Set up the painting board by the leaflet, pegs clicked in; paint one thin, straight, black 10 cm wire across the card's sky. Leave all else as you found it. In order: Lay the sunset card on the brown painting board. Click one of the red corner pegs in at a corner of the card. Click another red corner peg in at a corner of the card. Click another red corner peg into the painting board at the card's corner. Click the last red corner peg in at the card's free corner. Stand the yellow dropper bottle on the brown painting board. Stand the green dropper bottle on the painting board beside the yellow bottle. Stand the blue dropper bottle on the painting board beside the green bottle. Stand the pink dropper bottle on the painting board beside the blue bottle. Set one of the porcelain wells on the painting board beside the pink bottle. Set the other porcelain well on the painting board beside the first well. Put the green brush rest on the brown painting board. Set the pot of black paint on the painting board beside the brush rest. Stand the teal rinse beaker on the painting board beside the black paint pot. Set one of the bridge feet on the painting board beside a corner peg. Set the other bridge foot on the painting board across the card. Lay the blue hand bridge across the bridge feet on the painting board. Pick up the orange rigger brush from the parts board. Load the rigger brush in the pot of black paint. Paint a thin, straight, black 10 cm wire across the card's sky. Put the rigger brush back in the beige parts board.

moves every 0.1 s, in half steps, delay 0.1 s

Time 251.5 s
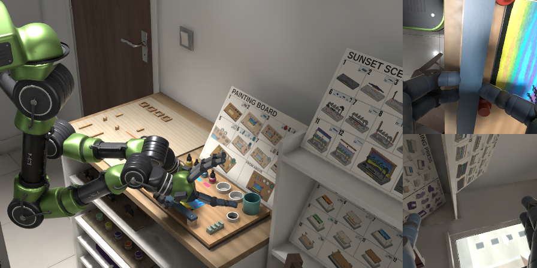C531 R516707535596476488476403503126t500425646i512574647m488574647e381740553 L479774597497600498578503563019t500518629i512482630m488482630e386725616

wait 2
Lt500496498i500504498m500504498
Lt500499500i500501500m500501500
Lt500502500i500498500m500499500
Lt500503500i500497500m500497500
Lt500504500i500496500m500496500
Lt500507500i500493500m500492500
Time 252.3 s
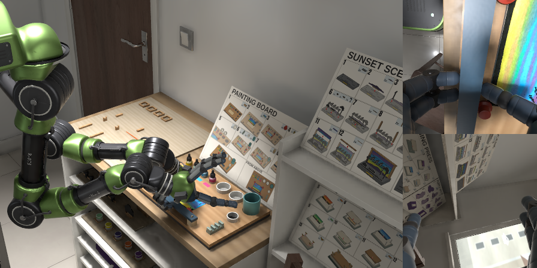C531 R516707535596476488476403503126t500425646i512574647m488574647e381740553 L479775597497600498578503563025t500522629i512480630m488480630e386725617

hold
Li500495500
Lt500502500
hold
L499488501t500495500i500505500m500507500
L499468501t500492500i500510500m500510500
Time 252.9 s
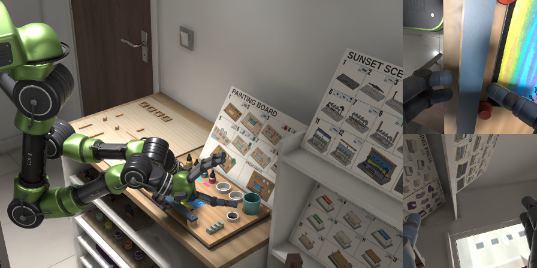C531 R516707535596476488476403503126t500425646i512574647m488574647e381740553 L479774597497600498578503563038t500528629i512473630m488473630e386725617

L497450511t500499500i500501500m500501500
L492442529500502500500t500495498i500504499m500503499
L487448559t500498500i500501500m500501500
L480462593501502499500t500495499i500504499m500504499
L476474618t500494497i500505498m500506498
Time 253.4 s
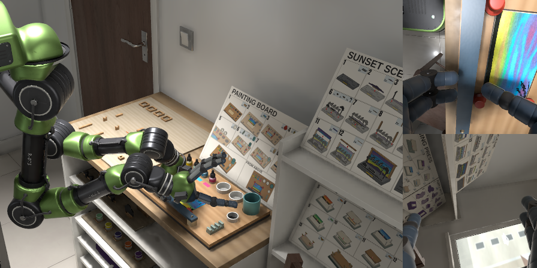C531 R516707535596476488476403503126t500425646i512574647m488574647e381740553 L478766602497600498578503562024t500521628i512480630m488480630e385726620

L472488634501498499500t500500501i500501500m500500501
L472494639t500497500i500502500m500502500
L471498642501496499500t500501503i500500502m500500502
L471500642t500498499i500502500m500502499
L473502641503496497500t500501501i500499501m500500501
